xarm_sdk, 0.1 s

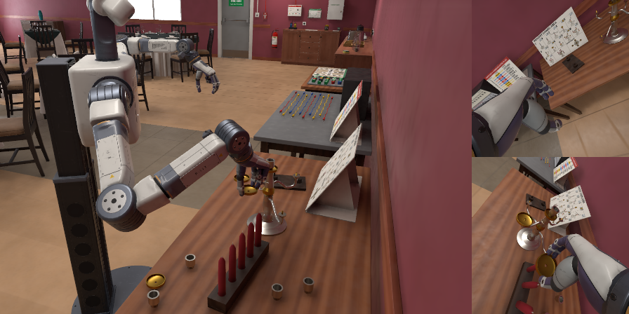R 459 -368 254, 0 0 -100, 77 64 -1, 48, tips 15 13 124, 23 76 126, 5 76 125, -10 43 55, -22 42 51. L 429 400 373, 0 0 -100, -91 42 0, 55, tips 15 -12 125, 24 -82 125, 6 -82 126, -10 -40 66, -21 -39 59. Base. Camera 223 -1291 769, 19 90 -40, 98 -20 2
right.set_servo_cartesian([458.6, -368.3, 253.7, -179.7, 0.0, 129.9])
right.set_gripper_position(422)
right.move_thumb(15.3, 13.1, 124.3)
right.move_index(23.5, 75.9, 125.7)
right.move_middle(5.5, 75.7, 125.3)
right.move_ring(-10.4, 43.3, 55.4)
right.move_little(-22.0, 42.2, 50.5)
left.set_servo_cartesian([429.4, 399.7, 372.8, 179.9, 0.1, -115.1])
left.set_gripper_position(489)
left.move_thumb(14.7, -12.1, 124.7)
left.move_index(24.1, -82.2, 125.4)
left.move_middle(6.4, -82.4, 125.6)
left.move_ring(-10.2, -40.4, 66.0)
left.move_little(-21.2, -39.4, 59.2)
base.move(0.0, 0.0, 0.0)

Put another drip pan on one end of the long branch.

right.set_servo_cartesian([509.1, -354.1, 267.7, -180.2, 0.1, 129.9])
right.set_gripper_position(295)
right.move_thumb(16.1, 28.9, 122.2)
right.move_index(22.6, 67.4, 124.5)
right.move_middle(5.5, 67.9, 123.4)
right.move_ring(-10.6, 43.6, 55.2)
right.move_little(-21.3, 41.4, 51.1)
left.set_servo_cartesian([429.3, 399.6, 373.1, 180.0, 0.1, -115.1])
left.set_gripper_position(490)
left.move_thumb(14.6, -12.1, 124.8)
left.move_ring(-10.3, -40.3, 66.0)
left.move_little(-21.6, -39.4, 58.5)
